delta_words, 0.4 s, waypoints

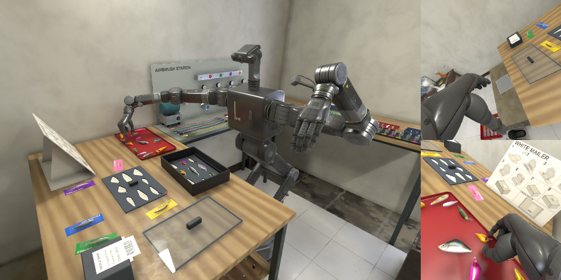R -519 561 1340, 23 96 -13, -47 0 -88, 17, tips 15 25 125, 15 69 126, 6 43 74, -10 40 66, -21 40 59. L 293 295 652, 0 100 0, 66 0 76, 96, tips 15 12 123, 21 -106 124, 4 -106 125, -13 -107 122, -28 -104 102. Base. Camera 625, 0 41 91, 100 0 0

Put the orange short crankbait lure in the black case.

R left 11 down 10 away 7 cw 3 open 1t500500500i499500500m500500500r500500500l500500499 L down 1 near 1 tipaway 0 B500500500
